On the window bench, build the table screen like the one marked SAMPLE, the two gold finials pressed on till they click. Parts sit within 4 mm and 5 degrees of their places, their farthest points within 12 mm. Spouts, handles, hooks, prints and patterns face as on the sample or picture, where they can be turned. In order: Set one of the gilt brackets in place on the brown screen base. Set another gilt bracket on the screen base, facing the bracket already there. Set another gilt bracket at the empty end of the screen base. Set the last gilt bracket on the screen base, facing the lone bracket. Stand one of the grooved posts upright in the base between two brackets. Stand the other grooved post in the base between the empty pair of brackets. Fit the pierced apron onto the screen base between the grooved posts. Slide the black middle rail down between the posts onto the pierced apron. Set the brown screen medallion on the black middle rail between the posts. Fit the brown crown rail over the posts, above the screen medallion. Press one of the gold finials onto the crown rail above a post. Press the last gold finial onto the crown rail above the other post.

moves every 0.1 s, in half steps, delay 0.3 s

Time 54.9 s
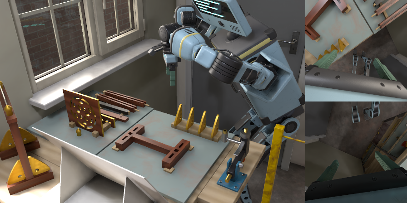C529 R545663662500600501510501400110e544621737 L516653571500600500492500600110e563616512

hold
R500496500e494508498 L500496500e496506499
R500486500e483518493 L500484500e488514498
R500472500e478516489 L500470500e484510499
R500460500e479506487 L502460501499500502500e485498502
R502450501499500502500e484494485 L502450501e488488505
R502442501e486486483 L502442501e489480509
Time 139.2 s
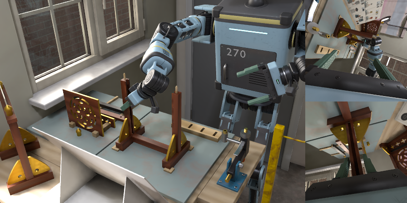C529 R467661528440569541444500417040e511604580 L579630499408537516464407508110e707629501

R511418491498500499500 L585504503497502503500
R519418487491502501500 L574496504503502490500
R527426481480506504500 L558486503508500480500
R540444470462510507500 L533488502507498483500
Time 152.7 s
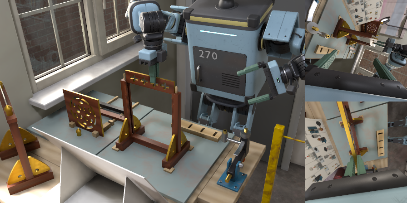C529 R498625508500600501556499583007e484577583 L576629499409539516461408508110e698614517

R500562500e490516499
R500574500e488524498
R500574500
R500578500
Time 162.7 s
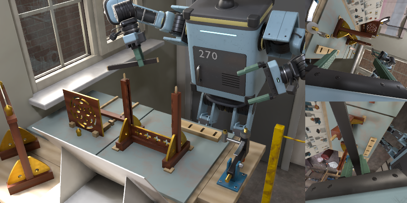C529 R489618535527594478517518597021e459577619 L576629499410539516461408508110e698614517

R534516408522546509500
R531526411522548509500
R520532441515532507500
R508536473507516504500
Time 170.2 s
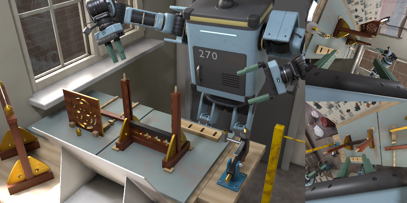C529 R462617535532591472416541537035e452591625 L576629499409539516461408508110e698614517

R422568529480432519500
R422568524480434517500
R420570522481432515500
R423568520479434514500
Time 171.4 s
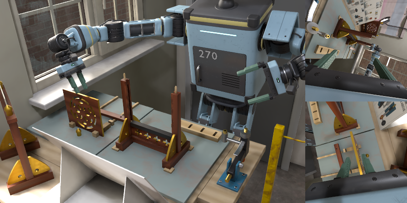C529 R418653550534591478443501418035e451609620 L576629499409539516461408508110e698614517

R501514498
R501532498
R500544500
R500544500
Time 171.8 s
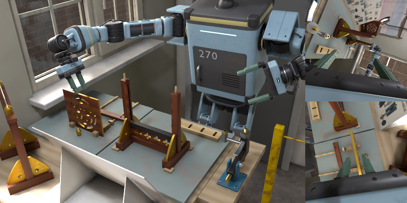C529 R418654550533592478444500417035e451609620 L576629499409539516461408508110e698614517

R500536500
R500524500
R500510500
hold
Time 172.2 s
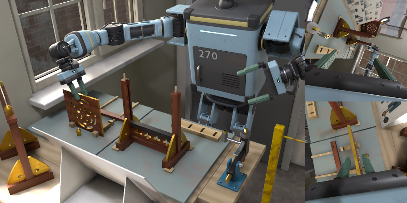C529 R418663550533592478444501417035e451613620 L576629499410539516461408508110e698614517

hold
R500500500500500500465
hold
hold
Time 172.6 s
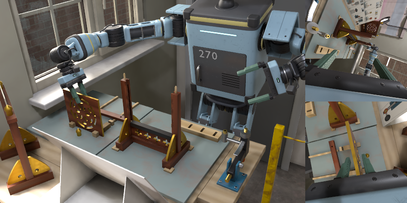C529 R418665550533592478444501417035e451614620 L576629499409539516461408508110e698614517

hold
hold
hold
hold
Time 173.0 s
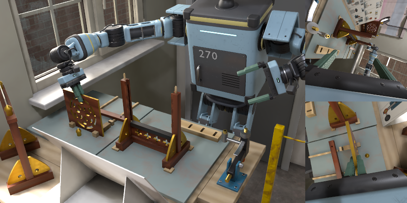C529 R418665550533592478444500417008e451614620 L576629499409539516461408508110e698614517

hold
R500492500
R500480500
R500460500
R503446497e501468496
R514432490498498499500
R525426480498494499500
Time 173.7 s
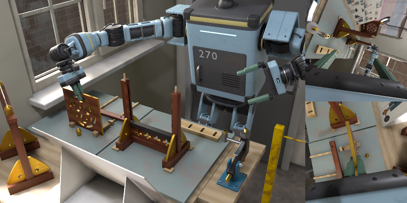C529 R418661550533592478444501417008e450612620 L576629499409539516461408508110e698614517

R540422466498490501500
R553420458497488503500
R560418454494490505500
R563420452493492504500
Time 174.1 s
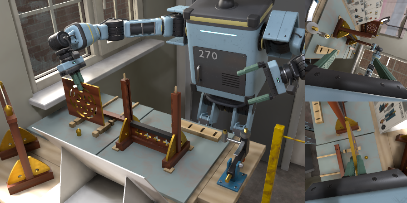C529 R423645546534591478447499415008e451605618 L576629499410539516461408508110e698614517

R565420453490494505500
R567422451488496507500
R567424451484498510500
R567424451483498509500
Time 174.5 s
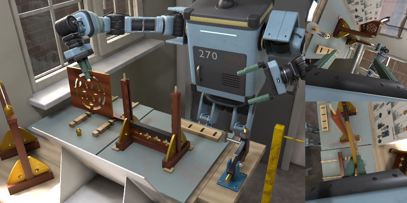C529 R437628535532592476453493412008e453597615 L576629499409539516461408508110e698614517

R569422452483498509500
R569422452484500510500
R568424454484500510500e520458481
R568424454485500508500e526456477
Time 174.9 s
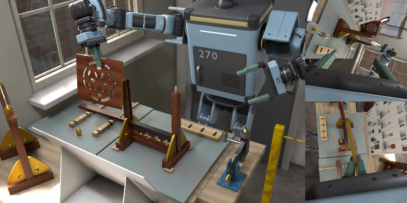C529 R452611525526590465455479413008e456591613 L576629499409539516461408508110e698614517

R574426458e534458464
R578430463500504500500e543456457
R585440469511508491500e554454445
R590438479521510486500
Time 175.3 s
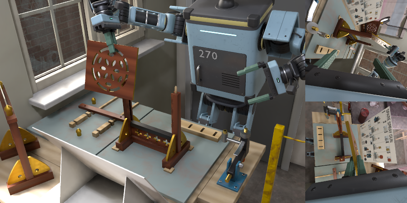C529 R467595515521588457456469416008e462581607 L576629499409539516461408508110e698614517

R590448486529512482500
R587456489532512478500
R562482494524508482500
R532510497511504493500
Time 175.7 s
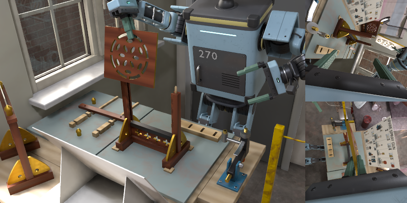C529 R486582510527591468448486416008e477571593 L576629499409539516461408508110e698614517

R508520500503502497500
hold
hold
hold
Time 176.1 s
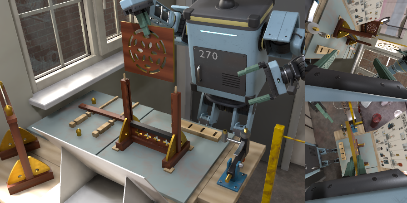C529 R495582509533592478443500417008e484571587 L576630499410539516461408508110e698614517

hold
hold
R498500501
R498500501
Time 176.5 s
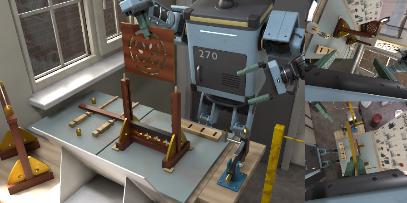C529 R495582509533592478444500417008e484571587 L576629499409539516461408508110e698614517

hold
R500500500
hold
hold
R499516502
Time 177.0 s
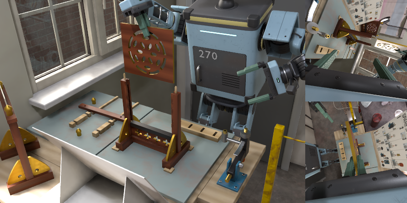C529 R495582509533592478444500417008e483571588 L576629499409539516461408508110e698614517

R499534502
R499544502
R499540502
R499530502
R500518500
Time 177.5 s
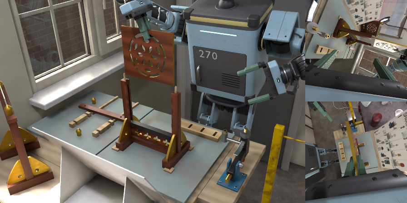C529 R495587509533592478443500418008e478574590 L576630499409539516461408508110e698614517

R502508501
hold
hold
hold
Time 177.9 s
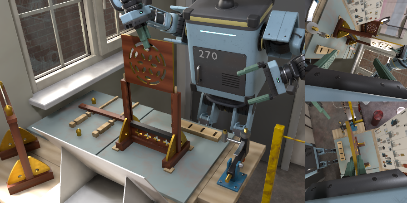C529 R495593509533592478444500417008e475577591 L576629499409539516461408508110e698614517

hold
hold
R502498501
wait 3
R500510500
R500524500
R500546500
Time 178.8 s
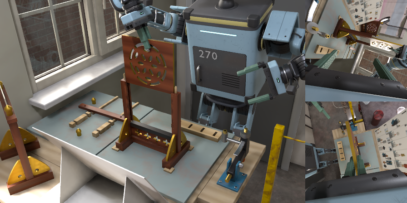C529 R495594509533592478444500417008e475577591 L576629499409539516461408508110e698614517

R500560500
R500572500
R500574500
R499576502
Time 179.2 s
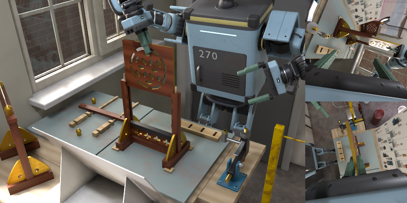C529 R496601509533592478444500417008e471582593 L576629499409539516461408508110e698614517

R499576502e480532511
R500576500e484530510
R502574501
R500568500
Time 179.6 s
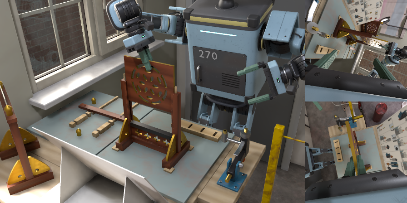C529 R495618510533592478444500417008e466590595 L576629499409539516461408508110e698614517

R500556500
R499540502
R499528502
R500518500
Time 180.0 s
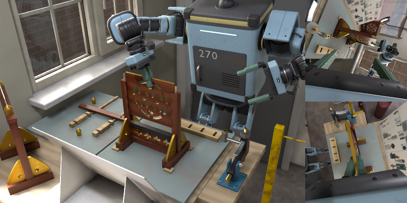C529 R496633510533592478444501417008e463597596 L576630499410539516461408508110e698614517

R500510500
R500504500
R500504500
hold
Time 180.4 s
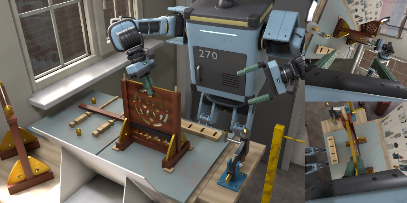C529 R496639510533592478444500417008e462600597 L576629499409539516461408508110e698614517

hold
R500504500500500500528
hold
hold
hold
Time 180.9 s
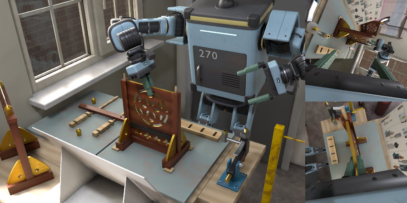C529 R496639510533592478444500417017e462600597 L576630499410539516461408508110e698614517

hold
hold
hold
R500488500500500500508
R500472500
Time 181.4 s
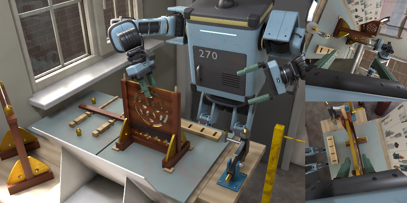C529 R496640510533592478444500417036e462600597 L576629499409539516461408508110e698614517

R497450503498500501500
R489436509493500502500
R468430524481500507500
R448436541471502512500
R431444554466502515500
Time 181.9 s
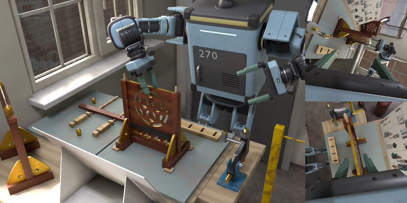C529 R495632510533592476444499417044e462596598 L576629499409539516461408508110e698614517

R427452561468502515500e459494607
R430474564483502516500
R433500567500500513500
R440530574522500509500
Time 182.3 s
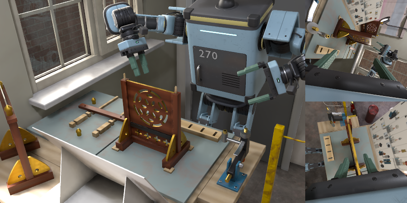C529 R483619519524587457444476421044e453593618 L576629499409539516461408508110e698614517

R443554579540502506500
R447570578546502506500
R449578577544500505500
R453584571536500505500e494516519
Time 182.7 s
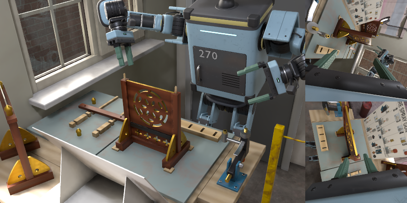C529 R469621535516591462446476420044e450594629 L576629499409539516461408508110e698614517

R453588565525502506500
R455592557515500507500
R457594552506500506500
R456594549505500506500
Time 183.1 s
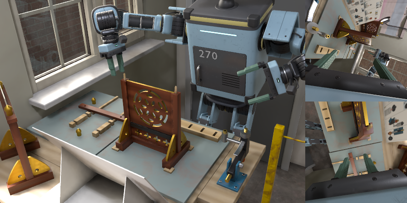C529 R458638551512599489446498416044e449598634 L576629499409539516461408508110e698614517

R456594549505498506500
R456596549505498506500
R458594550504500507500e501524538
R458594550502500507500e502522536
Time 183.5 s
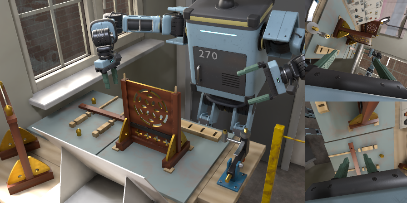C529 R448658563508600495446500416044e448607643 L576629499409539516461408508110e698614517

R458592550503500505500
R459590546505500506500
R463576539502500507500
R474558530503500505500
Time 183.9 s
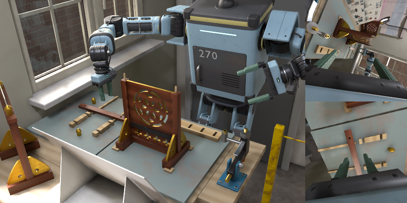C529 R439679574504600498447500415044e448613651 L576630499409539516461408508110e698614517

R485534521
R493514508
hold
hold
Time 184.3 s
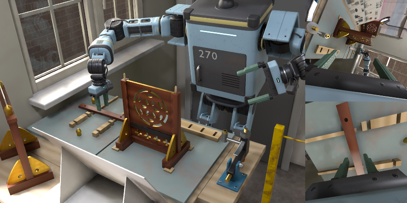C529 R432694581501600500447500415044e448616653 L576629499409539516461408508110e698614517

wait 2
R501518498
R499534498
R498536499
R498528501
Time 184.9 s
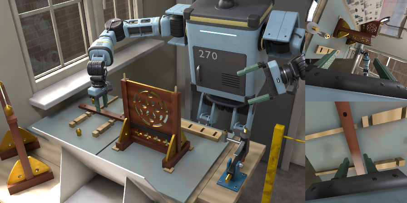C529 R432695582500600500447500415044e448617653 L576629499409539516461408508110e698614517

R501516502
R502506501
hold
hold
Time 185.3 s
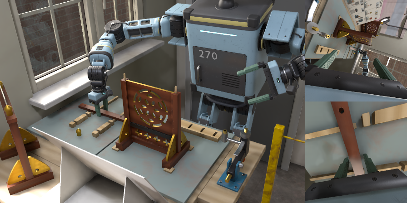C529 R432702582501600500447501415044e448619652 L576629499410539516461408508110e698614517

R498500499500500500460
R500500500500500500460
R500500500500500500463
hold
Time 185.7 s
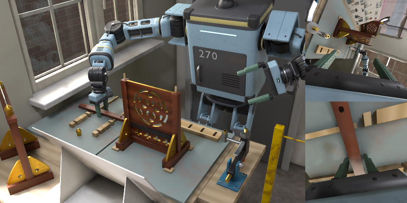C529 R432703582500600500447500415037e448619651 L576629499409539516461408508110e698614517

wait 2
R500490500
R500476500
R503456497
R509440492499498498500
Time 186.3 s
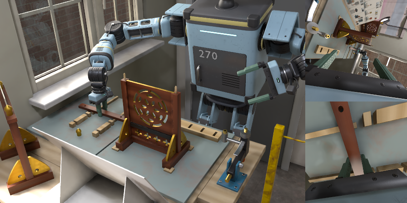C529 R432702582500600500447500415029e448619652 L576630499410539516461408508110e698614517

R523428480494496492500e500474506
R539424468491496489500
R550418459490496486500
R556418454488494484500
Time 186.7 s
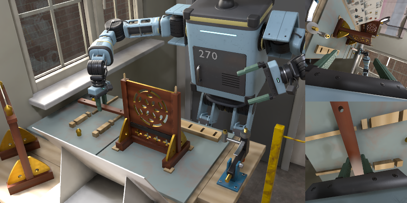C529 R434690580503600498448500415029e448615654 L576629499409539516461408508110e698614517

R556414452488494486500
R556414454491496487500
R554414454495500490500
R554416454497504495500e498468464
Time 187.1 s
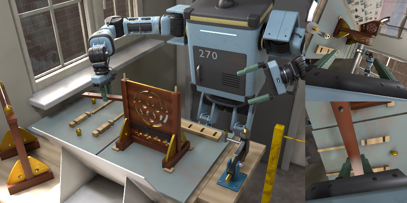C529 R446672570513599490451498413029e448611652 L576630499409539516461408508110e698614517

R551414455500510500500e500462458
R548414458503512503500e503460451
R548414458508516507500
R548414460512518510500
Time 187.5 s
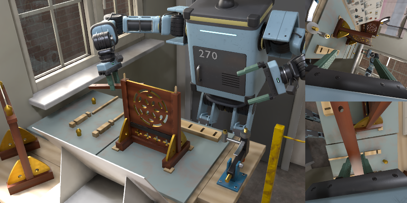C529 R457653560517598487448498415029e448605644 L576630499410539516461408508110e698614517

R546416458513518512500
R546424453513518512500
R548434446510512509500
R548444439508506509500e538454417
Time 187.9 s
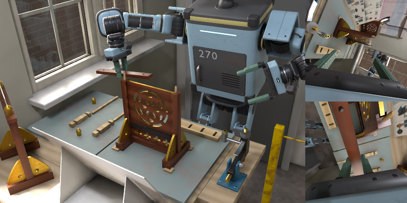C529 R467635551508599493437500422029e450594630 L576629499410539516461408508110e698614517

R548458431506502506500e545458415
R551468423505496506500
R551478415501490502500
R553488409499486502500
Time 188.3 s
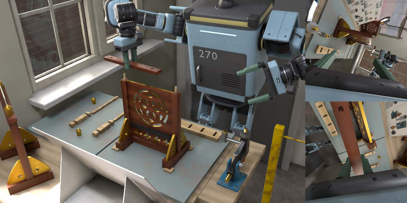C529 R478622538501600500433501426029e459584611 L576630499410539516461408508110e698614517

R551496407500486500500
R547500414498486499500
R532514443498490499500
R514528475
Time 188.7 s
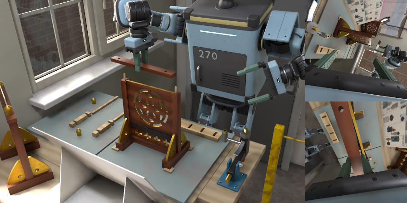C529 R489619519500600502439501421029e472582591 L576629499410539516461408508110e698614517

R500522494
hold
hold
R502500501
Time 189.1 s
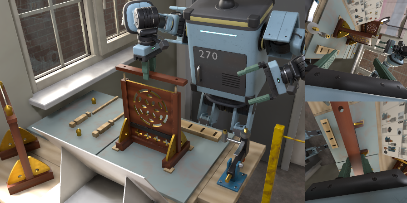C529 R493623511500600501443501418029e478584584 L576629499410539516461408508110e698614517

R502502501
R499510502
R498520501
R498522499
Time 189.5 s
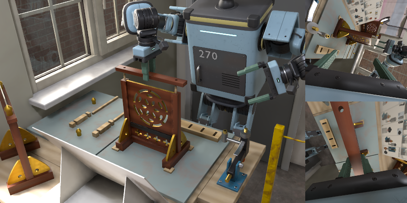C529 R494623511500600501443501418029e478584584 L576629499409539516461408508110e698614517

R500516500
hold
hold
hold
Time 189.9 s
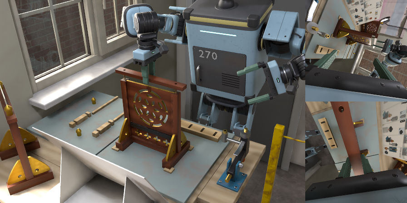C529 R493627511499600501443500418029e477586584 L576629499409539516461408508110e698614517

R500498500
R500490500
R500484500
R500484500
R500490500
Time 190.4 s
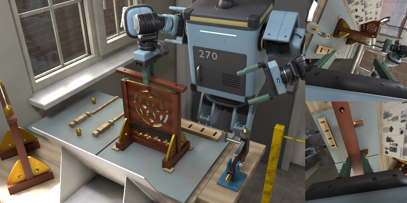C529 R493626511500600501443501418029e477586585 L576630499410539516461408508110e698614517

hold
hold
hold
R501506498499498498500
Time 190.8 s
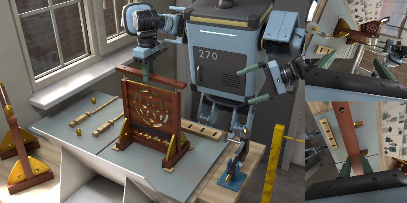C529 R493624511500600501443501418029e477585585 L576629499409539516461408508110e698614517

R502512499497498495500
R500516500497500495500
R500514500
hold
hold
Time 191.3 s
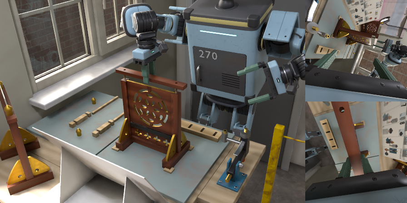C529 R493626511502600500443501418029e476586585 L576629499409539516461408508110e698614517

hold
R501498498
R501490498
R500486500
R500484500
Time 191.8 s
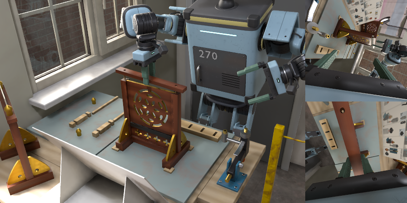C529 R493627511502600500443501418029e476586585 L576630499409539516461408508110e698614517

R502490501
hold
R500500500
hold
